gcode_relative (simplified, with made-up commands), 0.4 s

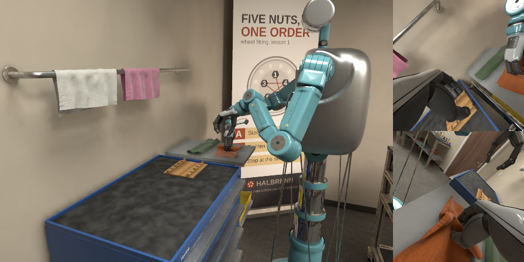R 450 -53 973, 0 1 -100, -7 100 1, 12, tips 16 37 122, 21 62 124, 4 66 124. L 400 172 1133, 21 -2 -98, -97 8 -21, 36, tips 15 -21 124, 21 -72 125, 4 -72 125. Base. Camera -27 1288 1439, 44 -86 -24, -89 -46 -1

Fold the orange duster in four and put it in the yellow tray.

T1 G91 G1 X-0.5 Y0.0 Z-0.2 A0.0 B0.0 C0.0 S6.1
T1 M100 (thumb) 0.4 11.7 -2.4
T1 M100 (index) -0.1 -6.7 -1.5
T1 M100 (middle) 0.1 -3.4 -0.7
T2 G91 G1 X0.0 Y0.0 Z0.0 A0.0 B0.0 C0.0 S36.3
